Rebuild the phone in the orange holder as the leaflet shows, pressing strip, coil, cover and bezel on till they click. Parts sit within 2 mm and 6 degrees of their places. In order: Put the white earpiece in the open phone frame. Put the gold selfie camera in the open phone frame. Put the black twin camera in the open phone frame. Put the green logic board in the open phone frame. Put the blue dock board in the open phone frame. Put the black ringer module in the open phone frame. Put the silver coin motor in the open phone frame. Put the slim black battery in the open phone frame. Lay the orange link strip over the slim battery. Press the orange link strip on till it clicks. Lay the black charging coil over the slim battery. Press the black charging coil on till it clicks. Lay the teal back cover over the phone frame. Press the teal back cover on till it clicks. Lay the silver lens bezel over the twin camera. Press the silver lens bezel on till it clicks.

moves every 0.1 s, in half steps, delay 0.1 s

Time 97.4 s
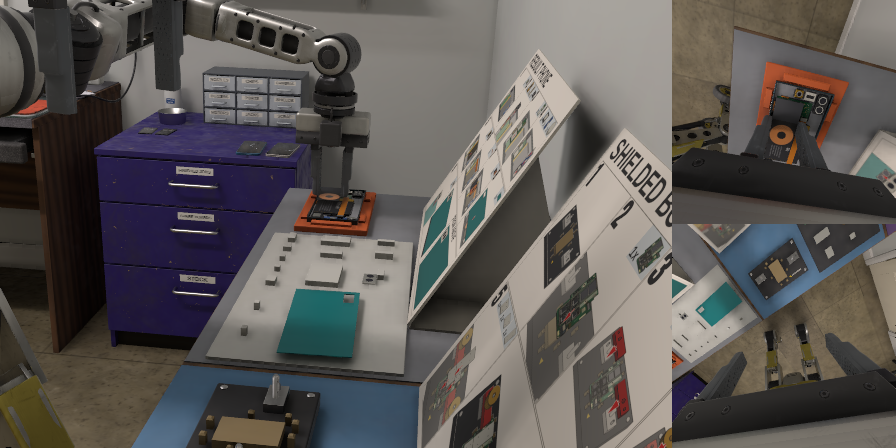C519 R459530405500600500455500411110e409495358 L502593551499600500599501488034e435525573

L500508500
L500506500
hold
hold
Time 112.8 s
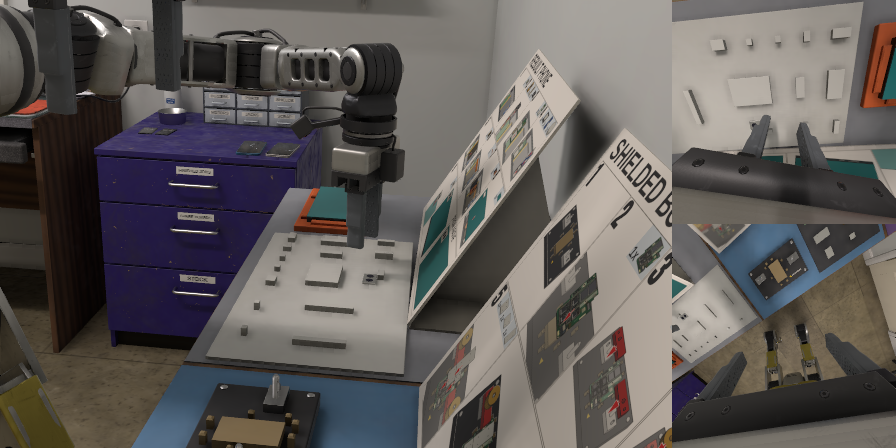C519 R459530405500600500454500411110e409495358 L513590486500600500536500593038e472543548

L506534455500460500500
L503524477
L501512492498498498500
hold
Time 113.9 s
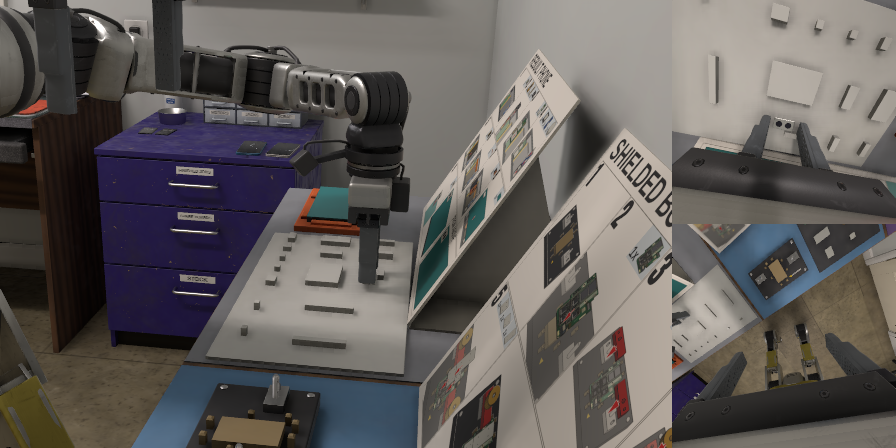C519 R459530405500600500455500411110e409495358 L514596478500600499512501599038e478548540

L498510498
hold
hold
L500500500502500500462
hold
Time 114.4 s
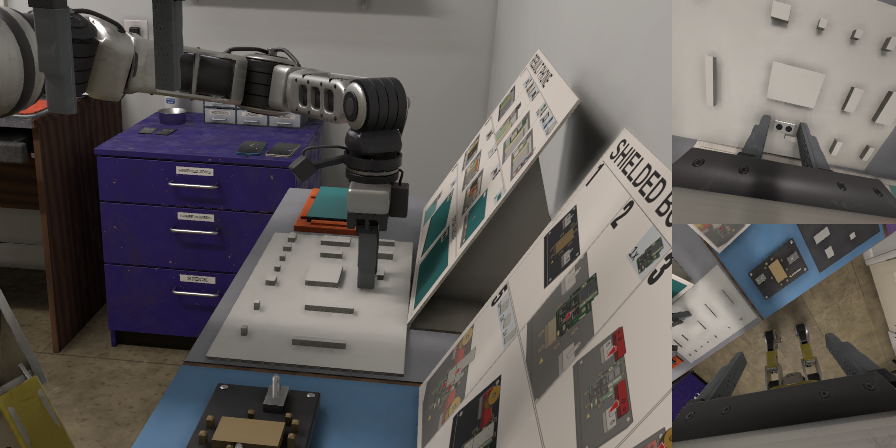C519 R459530405500600500455500411110e409495358 L514598477500600499512501599038e477548540

hold
hold
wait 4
L500486502
L499470510
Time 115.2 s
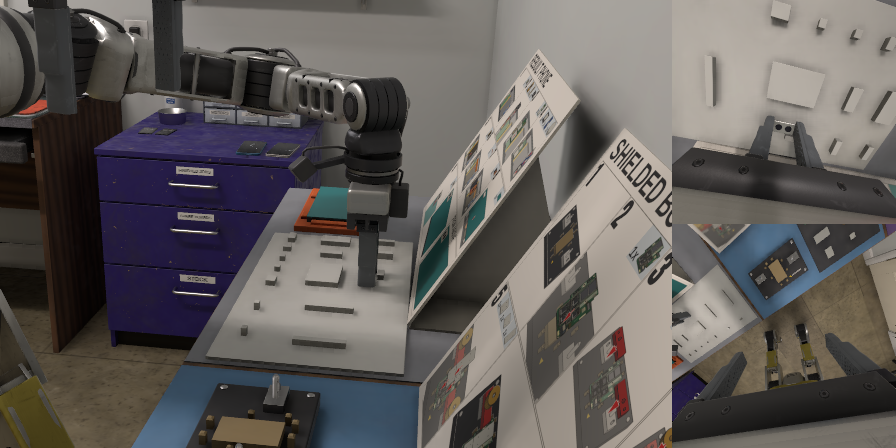C519 R459530405500600500455500411110e409495358 L514598477501600500512500599028e478549540

L498460543
L499460579500500502500
L498474599
L499492605
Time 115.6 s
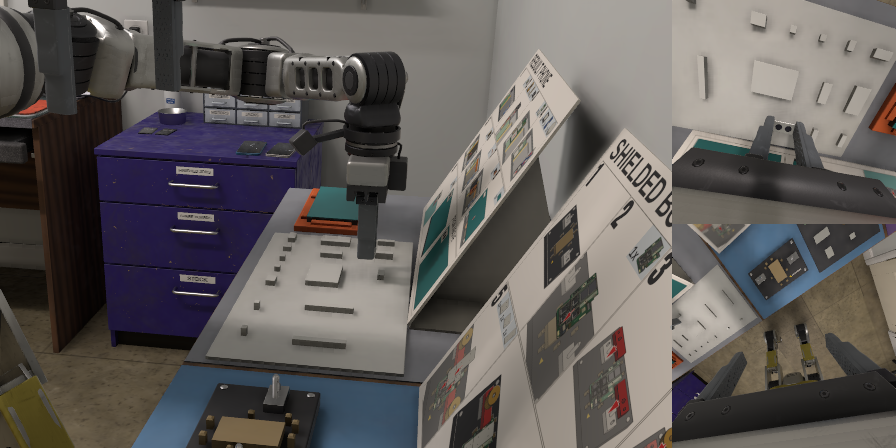C519 R459530405500600500455500411110e409495358 L514590486500600500512500599028e474545546

L499500607500500500500
L499502609
L499500609
L499500609
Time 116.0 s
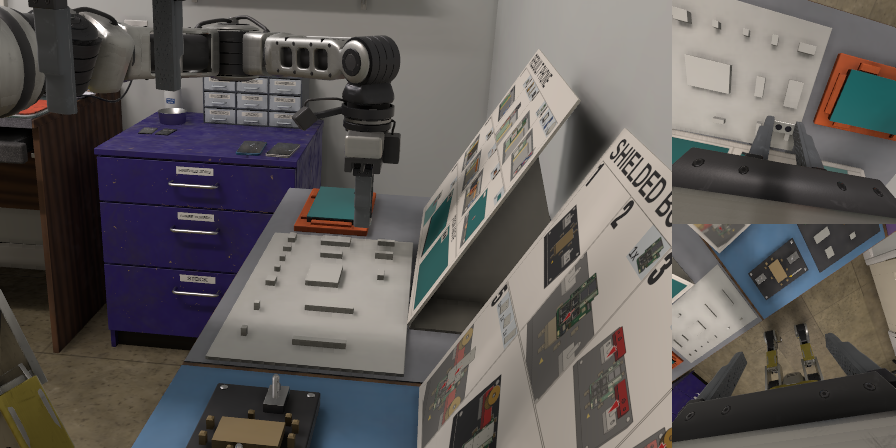C519 R459530405500600500455500411110e409495358 L513589510500600500512500599028e461539560

L501500609
L501502609
L499500609
L499500607
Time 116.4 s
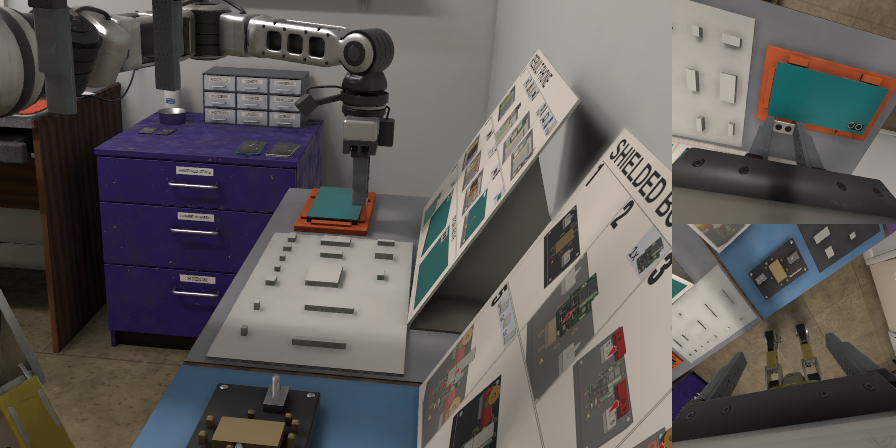C519 R459530405500600500455500411110e409495358 L513589534500600500512500599028e449532568

L499506597
L498514583
L500516557
L500514528
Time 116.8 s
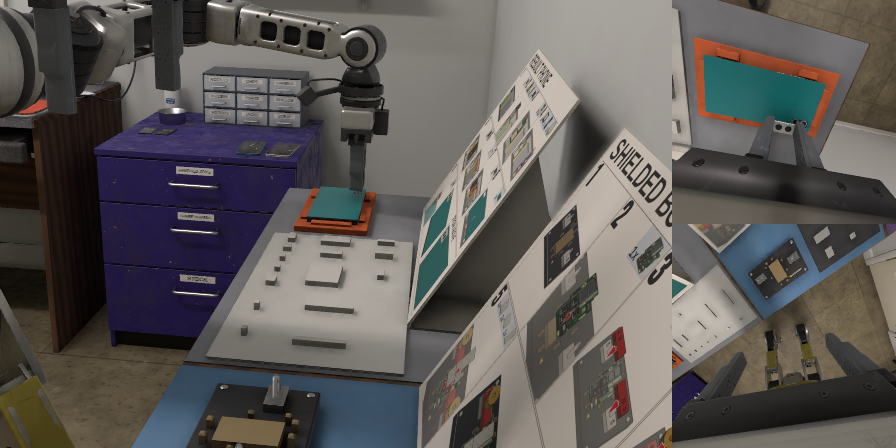C519 R459530405500600500455500411110e409495358 L512591555500600500512500599028e442527571

L499508510
hold
hold
hold
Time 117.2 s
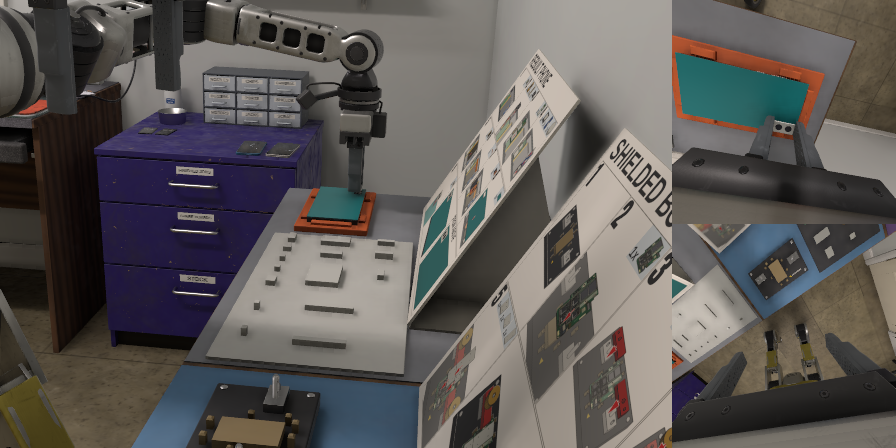C519 R459530405500600500455500411110e409495358 L512593559500600500512500599028e442527571

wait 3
L502502500
L504504499
L504506499
L502506500
hold
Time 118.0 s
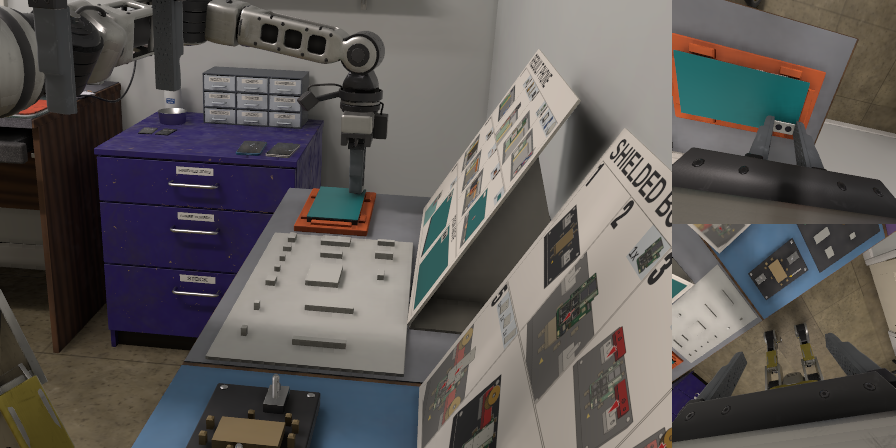C519 R459530405500600500455500411110e409495358 L513593559500600500512500599028e442527571

hold
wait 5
L500500500498500502514
L500500500498500502506
L500500500500500500500
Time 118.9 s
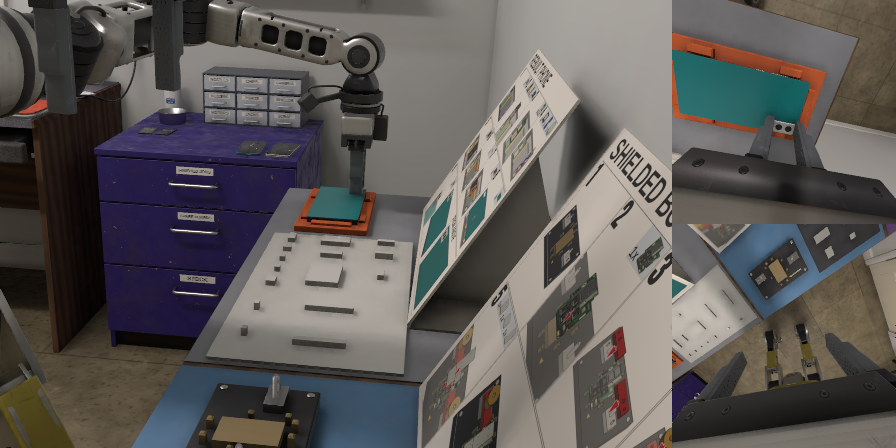C519 R459530405500600500455500411110e409495358 L512594559499600500512500599036e443528571

hold
hold
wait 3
L500494500
L502490500500500500466
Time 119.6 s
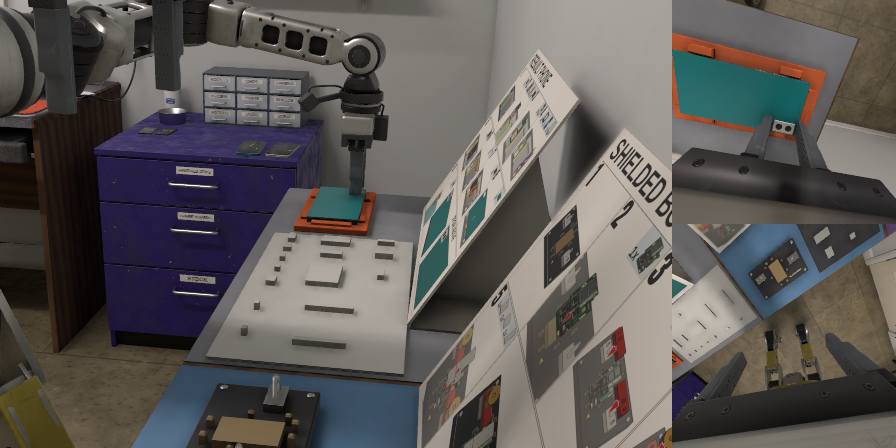C519 R459530405500600500455500411110e409495358 L512594559499600500512500599034e443528571

L504492499
L506498499
hold
L502502500
